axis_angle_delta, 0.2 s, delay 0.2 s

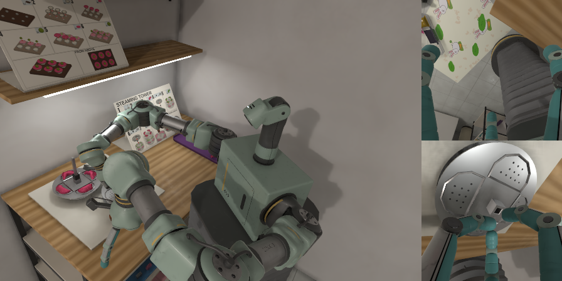R 416 -384 908, -38 -18 -91, -82 -38 42, 17, tips 0 -2 137, 21 12 142, -21 12 142. L 450 49 1105, 0 0 -100, 0 -100 0, 142, tips 0 82 147, 71 -41 147, -71 -41 147. Base. Camera 522 495 1721, -43 -72 -55, -89 43 13

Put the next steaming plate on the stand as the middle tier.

right position: 0.0 0.0 0.0; gripper: 2.8; thumb: 0.0 -0.5 0.8; index: 0.5 0.3 0.5; middle: -0.5 0.3 0.5
left position: 0.0 0.0 0.0
